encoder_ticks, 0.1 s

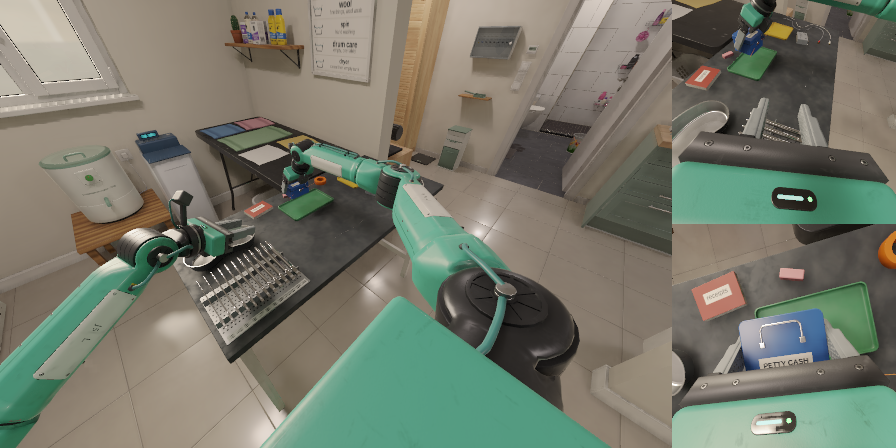R joints 78 47 -75 52 76 -61 10, 828 -527 119, 48 -3 -88, -7 -100 -1, 90. L joints 63 11 -64 94 -111 44 -7, 602 -207 228, 22 -89 -41, -97 -23 -2, 40. Torso joints 614. Camera 117 -63 614, 54 -54 -65, -71 -71 0
2931,2578,1189,2637,2911,1359,2156,90,2760,2173,1317,3116,780,2544,1963,40,614

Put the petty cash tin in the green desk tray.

2927,2544,1202,2545,2924,1376,2093,75,2760,2173,1317,3117,781,2544,1963,40,614
